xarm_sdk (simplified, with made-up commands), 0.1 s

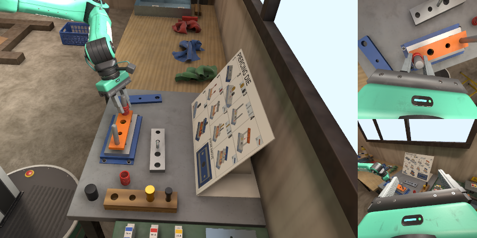R 450 -311 412, 77 62 -15, 63 -77 11, 110. L 551 133 84, 31 -14 -94, -42 -91 0, 28. Camera 785 -515 671, -4 72 -69, 99 11 5
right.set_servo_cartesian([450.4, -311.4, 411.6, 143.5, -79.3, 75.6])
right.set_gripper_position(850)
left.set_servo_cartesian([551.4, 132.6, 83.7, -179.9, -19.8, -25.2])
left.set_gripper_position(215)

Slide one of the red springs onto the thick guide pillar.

right.set_servo_cartesian([450.7, -311.3, 411.5, 143.3, -79.2, 75.9])
left.set_servo_cartesian([551.4, 132.6, 83.1, -179.8, -19.8, -25.2])
left.set_gripper_position(323)
